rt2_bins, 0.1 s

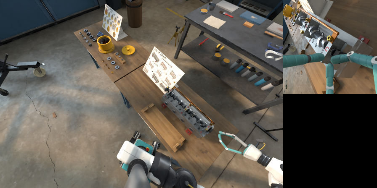R 410 -430 220, 36 75 -55, -22 -51 -83, 11, tips 0 -18 193, 8 4 190, -8 4 190. Base. Camera 87 17 1016, 39 21 -89, 46 -89 -1

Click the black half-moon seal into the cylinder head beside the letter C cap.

0 124 120 139 128 128 128 170 128 121 128 137 133 130 119 133 130 128 128 128
